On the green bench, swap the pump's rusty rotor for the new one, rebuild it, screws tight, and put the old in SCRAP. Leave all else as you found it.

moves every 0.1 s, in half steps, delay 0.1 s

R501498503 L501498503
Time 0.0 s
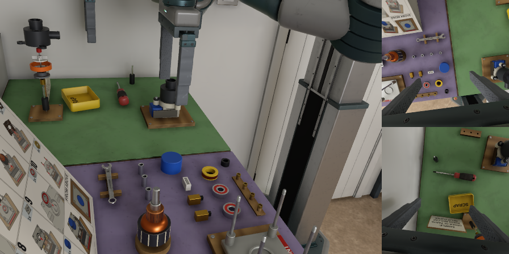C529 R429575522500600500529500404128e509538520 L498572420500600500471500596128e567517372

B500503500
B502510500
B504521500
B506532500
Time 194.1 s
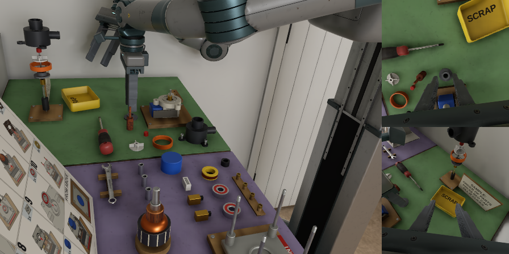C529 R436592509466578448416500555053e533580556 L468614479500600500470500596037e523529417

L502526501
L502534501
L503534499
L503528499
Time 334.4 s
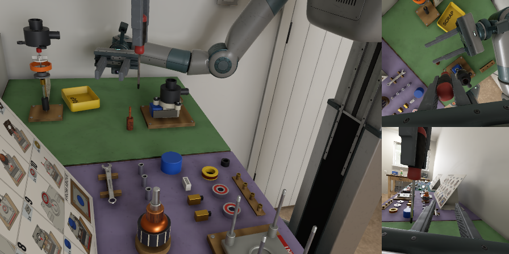C529 R456584464504500400400500496050e539587531 L473564469501600501521499598029e519482399

L429572416499468502500
L441572428499472502500
L458560445499478502500
L471544460500484500500
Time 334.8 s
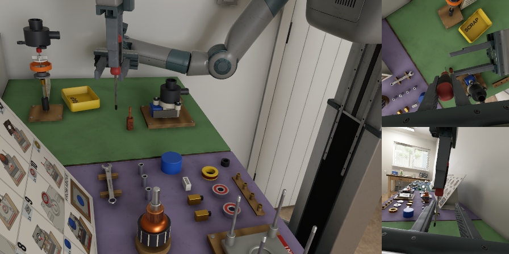C529 R455584464504500400400500496050e539588531 L460575456502600500504500600029e519491396

L484526476500490500500
hold
hold
hold
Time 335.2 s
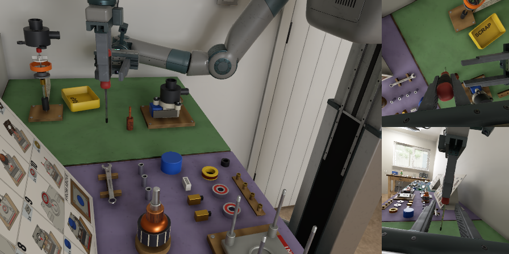C529 R455584464504500400400500496050e539588531 L456581451502600500497500600029e519495396

hold
R503498482
R504498465
R507498442
R508496430
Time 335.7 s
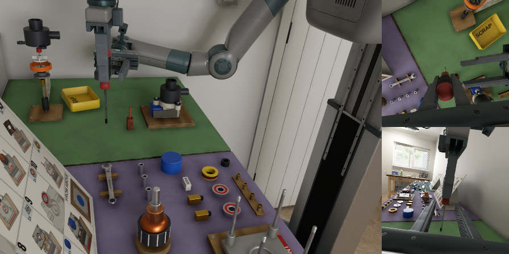C529 R455584462504500400400500496050e539588530 L456581451502600500496500600029e519495396

R507496431
R506496444
R504498458
R504500469
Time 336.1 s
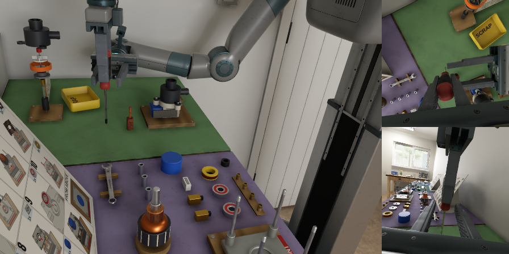C529 R456584452504500400400500496050e539588525 L456581450502600500496500600029e518495396

R504498480
hold
hold
hold
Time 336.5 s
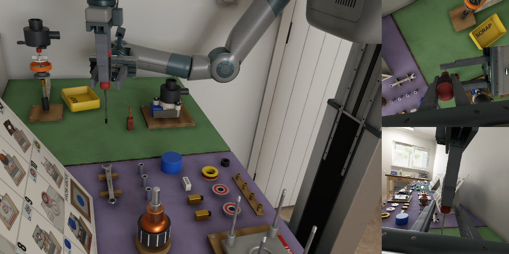C529 R456584448504500400400500496050e539588523 L456581451502600500496500600029e518495396

R503498499500500500460
R503498499500500500460
R503498499500500500460
R504498500499500502473
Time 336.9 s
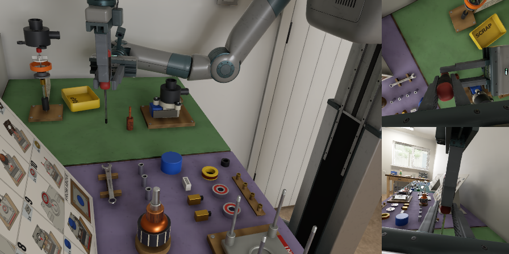C529 R456584448504500400400500496027e539588523 L456581451502600500496500600029e519495396

hold
hold
hold
L501498498500500500527
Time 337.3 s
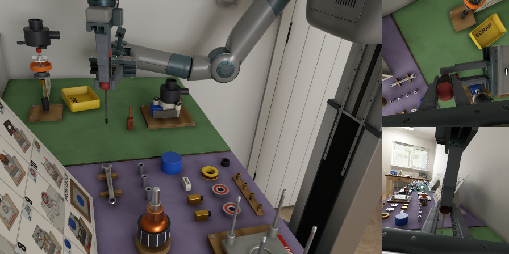C529 R456584448503500400400500497026e539588523 L456581451502600500497500600029e518495396

hold
R503496499500500500500 L503498499
hold
L504494500
